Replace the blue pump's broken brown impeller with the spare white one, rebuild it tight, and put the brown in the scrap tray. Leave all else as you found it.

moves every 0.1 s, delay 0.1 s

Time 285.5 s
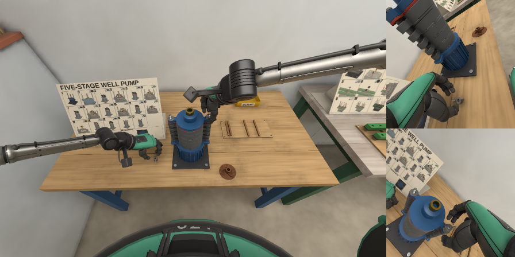C551 R511591339500600500473500596037t516521624i524573625m506572625r490540566l479539560e595513290 L453644331500600500419500442028t515475625i524432625m506432625r490460566l478461560e381552268 E500549

R500500500500491500500t500502500i500499500m500499500e503499497
R501500500500483500500t500508499i500496499m500496499r500500499l500500499
R501499500500479500500t500501500i500499500m500499500r500500501l500499500
R501499500500479500500t500504499i500497499m500497499r500500499l500500499
R500499501500486500500t500500501i500499500m500499500r500500501l500500501
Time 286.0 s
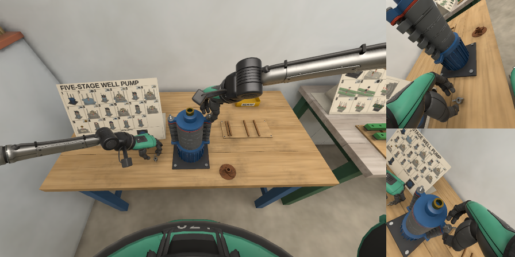C551 R511591339500600500452500588029t515526624i524569625m506569625r490540566l479539559e598513287 L452644331500600500419500442028t515475625i524432625m506432625r490460566l478461560e381552268 E500549

Rt500503500i500496500m500496500
Rm500496501
Rt500504500i500497500m500496500
Rt500504500i500496500m500495500
Rm500495500
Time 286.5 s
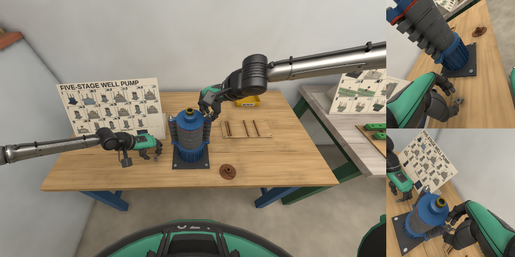C551 R511591339500600500444500583022t515529624i524565625m506565625r490540566l478539560e599513287 L453644331500600500419500442028t515475625i524432625m506432625r490460566l478461560e381552268 E500549

Rt500504500i500496500m500495500
Ri500496500m500495500
Rt499504500i500496500m500499500
Rt499499500i500496500
Ri500496500m500500499
